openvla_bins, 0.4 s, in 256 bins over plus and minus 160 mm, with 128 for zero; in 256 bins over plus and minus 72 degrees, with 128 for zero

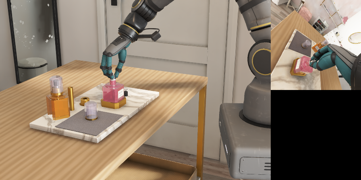R -65 -46 1230, -8 94 34, -80 14 -58, 6, tips 13 30 104, 20 48 105, 6 48 105. Camera 1298, -2 -94 -33

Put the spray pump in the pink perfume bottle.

128 128 128 128 128 128 29 128 123 129 128 131 129 128 132 129
